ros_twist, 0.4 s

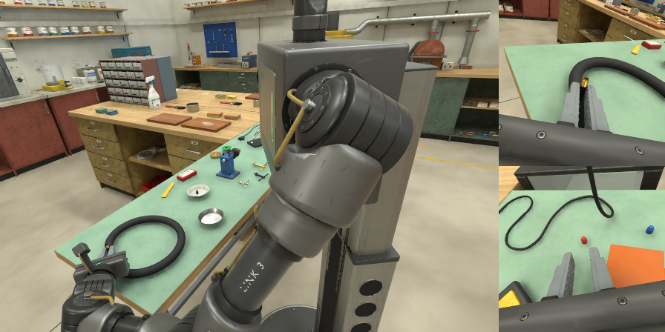R -94 -871 40, -15 -82 -55, -98 19 0, 22. L 587 -25 38, 30 -92 -26, -95 -31 0, 9. Base. Camera 207 549 568, -4 -89 -46, -100 8 -5

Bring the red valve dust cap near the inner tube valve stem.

right_twist: {linear: {x: -0.021, y: -0.076, z: -0.033}, angular: {x: -0.03, y: 0.01, z: 0.00}}
right_gripper: {position: 0.019}
left_twist: {linear: {x: 0.000, y: 0.000, z: 0.000}, angular: {x: 0.00, y: 0.00, z: 0.00}}
left_gripper: {position: 0.000}
cmd_vel: {linear: {x: 0.000, y: 0.000}, angular: {z: 0.000}}
